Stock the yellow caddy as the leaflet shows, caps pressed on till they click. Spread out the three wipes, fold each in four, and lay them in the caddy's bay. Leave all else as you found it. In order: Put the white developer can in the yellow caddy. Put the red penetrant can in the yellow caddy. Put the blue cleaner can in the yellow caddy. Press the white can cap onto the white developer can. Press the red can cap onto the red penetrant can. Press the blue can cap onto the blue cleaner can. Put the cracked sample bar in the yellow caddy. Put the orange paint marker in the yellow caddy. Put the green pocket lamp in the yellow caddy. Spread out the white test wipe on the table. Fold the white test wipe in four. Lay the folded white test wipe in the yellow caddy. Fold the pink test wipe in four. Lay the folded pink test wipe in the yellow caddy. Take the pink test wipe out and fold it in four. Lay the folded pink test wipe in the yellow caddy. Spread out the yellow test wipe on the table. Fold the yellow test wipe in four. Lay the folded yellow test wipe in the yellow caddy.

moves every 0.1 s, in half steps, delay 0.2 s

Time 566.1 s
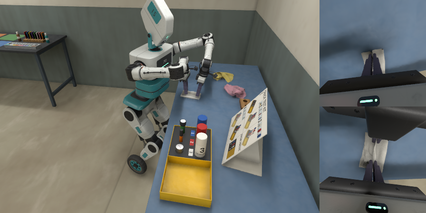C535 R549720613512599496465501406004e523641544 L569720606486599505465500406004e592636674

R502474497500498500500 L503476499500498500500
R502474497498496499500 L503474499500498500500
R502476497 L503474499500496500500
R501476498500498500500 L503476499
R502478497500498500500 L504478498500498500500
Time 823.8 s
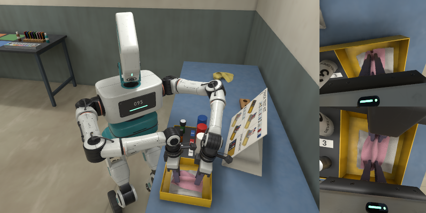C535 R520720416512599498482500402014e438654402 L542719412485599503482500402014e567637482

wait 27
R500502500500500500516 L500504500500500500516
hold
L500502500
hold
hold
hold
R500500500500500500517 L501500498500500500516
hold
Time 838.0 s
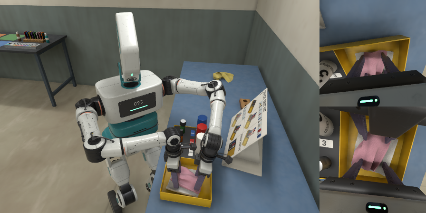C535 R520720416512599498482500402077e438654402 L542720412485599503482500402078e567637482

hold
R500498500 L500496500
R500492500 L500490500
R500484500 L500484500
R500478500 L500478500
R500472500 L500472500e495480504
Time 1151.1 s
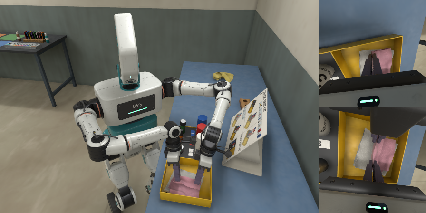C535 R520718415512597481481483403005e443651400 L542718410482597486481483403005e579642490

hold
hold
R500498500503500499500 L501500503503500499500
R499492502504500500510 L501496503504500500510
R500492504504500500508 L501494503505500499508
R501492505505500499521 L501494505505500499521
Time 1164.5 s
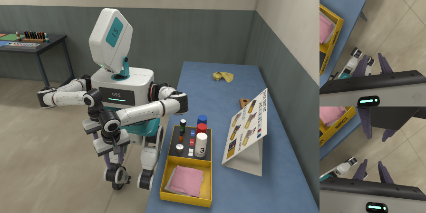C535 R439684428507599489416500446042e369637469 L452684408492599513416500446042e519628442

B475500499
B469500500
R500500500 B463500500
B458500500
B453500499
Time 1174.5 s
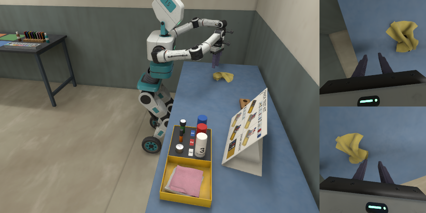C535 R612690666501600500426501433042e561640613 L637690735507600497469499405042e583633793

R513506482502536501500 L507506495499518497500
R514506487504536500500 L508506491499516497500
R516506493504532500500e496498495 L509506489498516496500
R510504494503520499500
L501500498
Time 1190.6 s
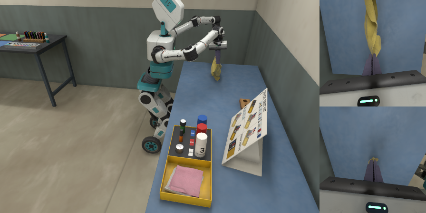C535 R610674657516598511404513524002e549633599 L620675715512598484401514509002e581628792

R452458511500496504500 L452456514502504504500
R452458511500496504500 L452458514501504505500
R452456511500496504500 L452458514501506505500
R450456510497496505500e477460503 L451456513502506504500
R450458510499496506500e475458504 L451458513502504504500
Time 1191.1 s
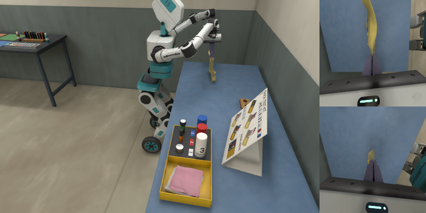C535 R597662660512599512402510520002e545626599 L607663719508599485401510513002e577623795

R450460510500496504500e474464501 L450462515502502504500
R448468509500496504500e470468499 L451468513502502504500
R446474510500498504500e474474497 L447472511501502505500
R446480510 L446478510e481482512
R448482509501500505500 L447484511501500505500e475476515
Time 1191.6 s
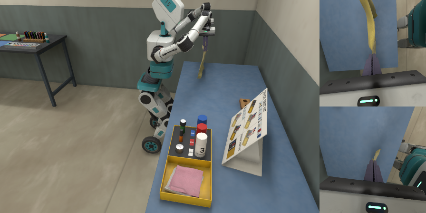C535 R584653662509599511402507516002e539618599 L594653722505599487402507516002e574618797

R446482510 L446484510e470474515
R444484509501500505500 L444482509500500504500e476480514
R445484507 L444484509500500504500e482488511
R447484508500500504500 L447486511501502505500e486490508
R451486508501500505500 L453486509
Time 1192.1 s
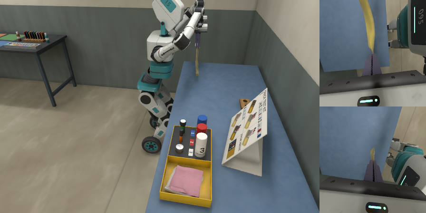C535 R568647665505599512401503517002e533614597 L578647725501599487401503516002e567612801

R457488507501500505500 L458486508501500503500
R470492503 L469490505501500503500
R483494502 L482496503501500503500
hold
hold
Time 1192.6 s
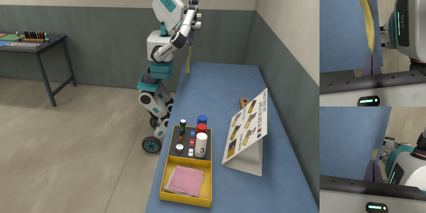C535 R557644666502599512401500517002e530612597 L567644727499599488401501517002e564610803

L500500500
hold
hold
hold
hold
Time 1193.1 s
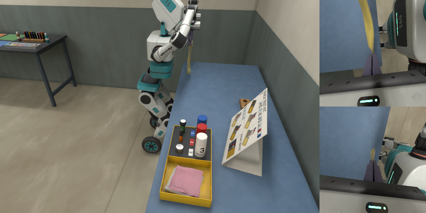C535 R556644666502599512401500517002e530612597 L566644727498599488401500516002e564610803

hold
hold
hold
hold
hold
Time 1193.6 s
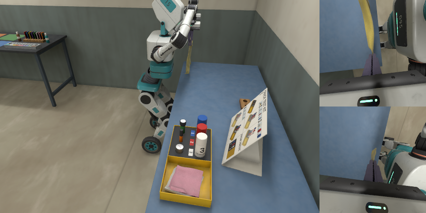C535 R556644666502599512401500517002e530612597 L566644727498599488401500516002e564610803

hold
hold
hold
hold
R495506501 L495504501
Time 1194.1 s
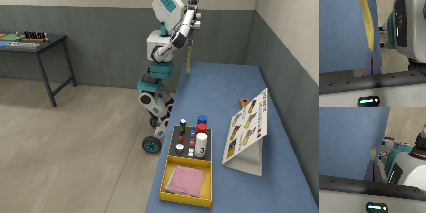C535 R556644666502599512401500517002e530612597 L566644727498599488401500516002e564610803

R487510502 L489510503
R481516501 L484516504
R478518501 L478520506
R477520503 L478520506
R478520501 L480518507
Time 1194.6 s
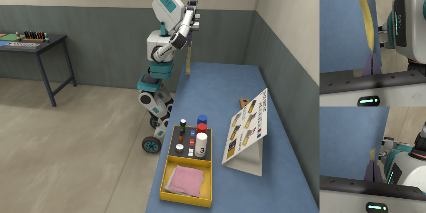C535 R553646667502599512401500517002e528613595 L563646728498599488401500516002e563611805

R484520500 L484518504
R488518500 L489518503
R493516500 L494518503
R496516500 L496516502
R500516500e494502494 L500516500
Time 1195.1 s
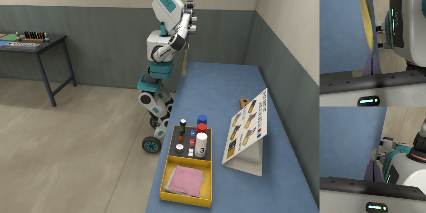C535 R549651667502599512401500517002e527614593 L559651729498599488401500516002e563613807

R501516498 L503516499
R505512499 L506514501
R510512499 L510510499e498502503
R513512498 L511510497
R511510497 L511510497
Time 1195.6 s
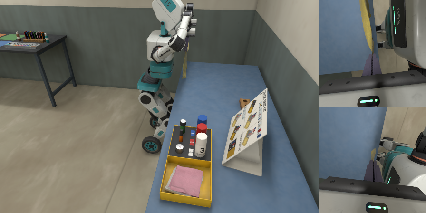C535 R549656667502599512401500517002e527616592 L560656730498599488401500516002e563614808

R515508497 L515510497
R521510496 L520510498
R524512495499500497500 L523510497
R524512495 L525512496499500497500
R523510497 L525512496
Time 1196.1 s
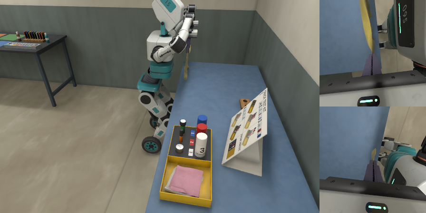C535 R554659666502599512401500517002e529618591 L564659729498599488401500516002e565616808

R525510496 L524512495
R525512496499500497500 L525512496499500497500
R526514495 L528512496
R528514496499498497500 L529512494499500497500
R534514494 L532516493
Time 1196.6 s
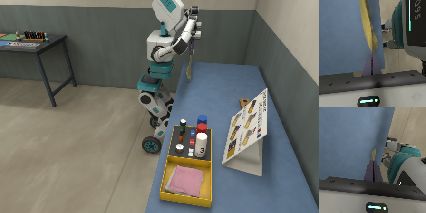C535 R560662665504599512401502517002e531620591 L571662728500599487401502516002e567618807

R534516494499500497500e504504500 L531516495499500497500
R531516495500500496500 L531516495500500496500
R531514495 L531516495500500496500e505502496
R531516495499500497500 L531516495499500497500
R531518495 L531516495499500497500
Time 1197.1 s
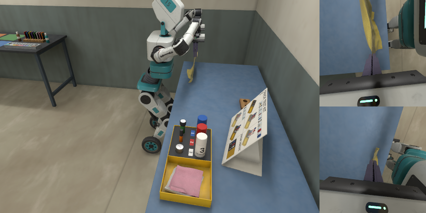C535 R569666663506599511401505516002e533622591 L579666726502599487401504516002e570621806

R530520497499500497500 L530518497
R528520496 L528520496499500497500
R526520495499500497500 L528520496
R528520496 L528522496
R529522494499500497500 L529522494499500497500
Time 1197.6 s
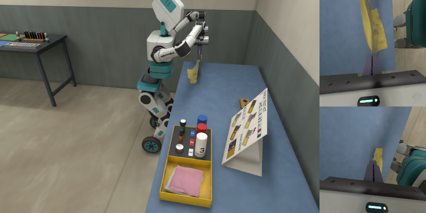C535 R577671662508599511401506516002e536625592 L588671725504599487402506516002e572623805

R529522494 L529522494
R528522496501500498500 L528522496499500497500
R530522497499500497500 L530522497
R528522496499500497500 L528522496499500497500
R528524496499500497500 L529524494
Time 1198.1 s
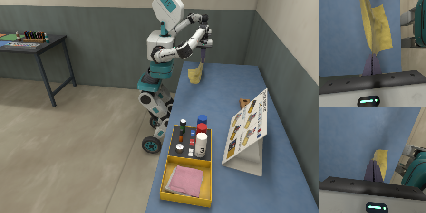C535 R585677661509599511402508516002e539628592 L596677723506599486402508516002e575627804

R531524495 L529524494499500497500e507504492
R531524495499500497500 L531524495
R529522494500500496500 L528522496499500497500
R526522495 L528524496499500497500
R526526495 L528524496499500497500
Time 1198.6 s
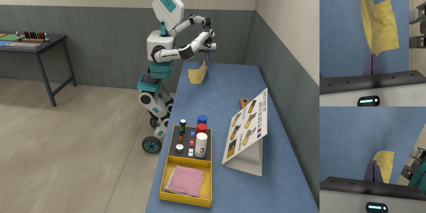C535 R594684659512599510402510516002e542631593 L604684722507599486402510516002e577629802

R528528496499500497500 L528526496500500496500
R527526497e507504504 L525526496
R525524496499500497500 L524526495
R525524496499500497500 L525526496499500497500
R526526495499500497500 L526526495
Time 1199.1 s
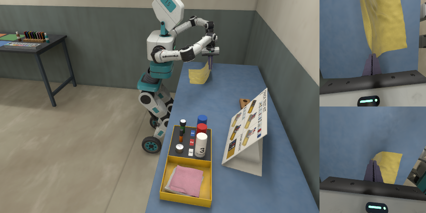C535 R601691658513599510402512516002e545634594 L611691721510599486402512516002e580632800

R526526495 L525524496499500497500
R518520497499500497500 L521520496499500497500
R513514498 L514514499
R507508500501500498500 L507506500
R503502499
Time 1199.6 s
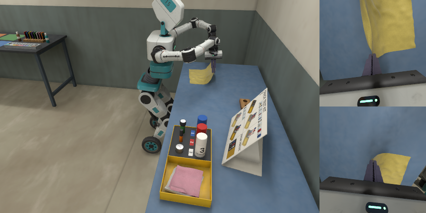C535 R607697657515598509402514516002e547637595 L618697720511598486402514516002e582635799

hold
hold
hold
hold
R505506499499500497500 L507506500499500497500
R510512499499500495500 L515512497499500495500
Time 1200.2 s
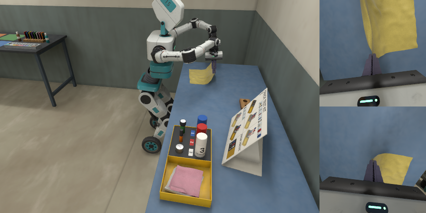C535 R608698657516598510402514516002e547637595 L618698720512598486402514516002e582636799

R515518497499500495500 L521518496500500493500
R521520496498500492500 L528520496498500492500
R524522495499500490500 L531522495499500490500
R523522497499500490500 L531522495499500490500
R521522496499500490500 L529522494499500490500
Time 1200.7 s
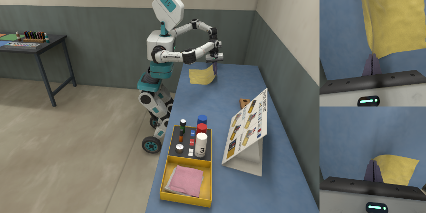C535 R612702656521597509403520516002e547639595 L624702719517597485403520516002e582637798

R520520498499500490500 L525520496499500490500
R518520497499500490500 L523520497497500489500
R515520497499500490500 L521520496496500491500
R515520497499500490500 L520520498498500492500e501504498
R515520497498500492500 L520520498499500490500
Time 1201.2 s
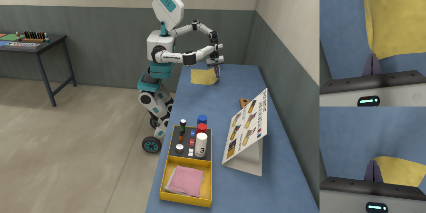C535 R617708656530595508405529516002e548642594 L631708718526595483405529515002e583640798

R515520497498500492500 L519518495499500490500
R514518499498500492500 L518518497498500492500
R511514497500500493500 L514514496499500495500
R506510497500500496500 L510510499500500496500
hold
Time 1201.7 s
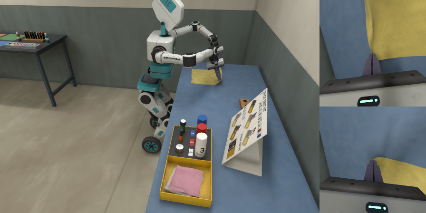C535 R622713655538592506408537515002e548645593 L636714717534592482408536515002e584643797

R502502501
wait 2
L500500500
hold
R501504498499500502500 L500504500499500502500
R503508499500500504500 L500510500500500504500
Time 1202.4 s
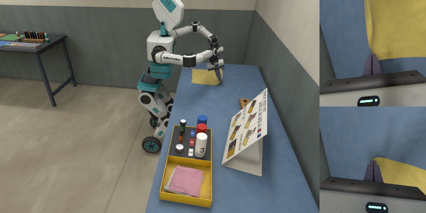C535 R622714655539592506408537515002e548645593 L637714717535592482408537515002e584643797

R503514499502500508500e510498511 L503514499502500508500
R504516500503500511500 L503516499503500511500
R504516500503500511500 L503518499501500510500
R503518499501498510500 L503518499501500510500
R503514499500500507500 L503514499501500510500
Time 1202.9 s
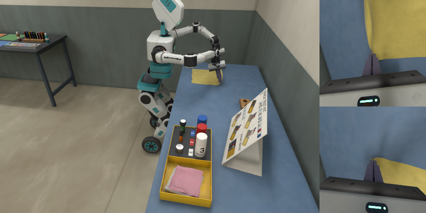C535 R623718655531595507406529516002e550646596 L637718716527595483406530515002e586645795

R503512499500500507510 L503510499502500508510
R505508499501500510508 L504508500502500508508
R508506498502500513520 L507506500501500510520
R510504499502500513500 L510506499502500513500
R510504499502500513522 L511504497504500514522
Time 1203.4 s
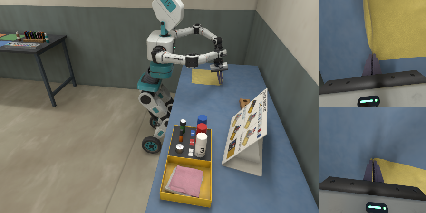C535 R624721654522597509403520516012e554648599 L639721716518597485403521516012e587647791

R511502497503500511500 L511502497502500513500
R511500497501500510530 L510498499501500510509
R510492499500500507500 L510492499500500507500
R507486500501500505500 L508486498500500504500
R504478500 L504480498501500503500
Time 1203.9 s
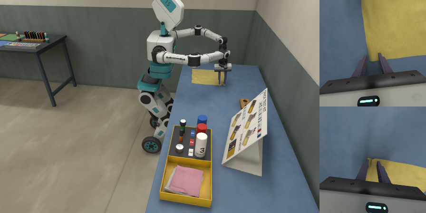C535 R627721654511599510402510516042e558649604 L641721716507599486402510516042e589648784

R503472499501500503500 L500472500502500504500
R500478500 L502478501
L502490501
R500500500
hold
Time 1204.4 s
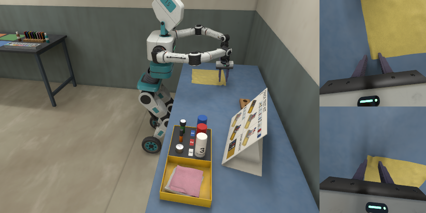C535 R628716654509599511402507516042e558647606 L642716716505599487402507516042e590647781

R500500500499500502497 L500502500500500500497
R502502501 L498504499
R504508500499500502500 L497508501501500503500
R507512500500500504500 L499512502502500504500
R509514501499500506500 L497514501504500505500
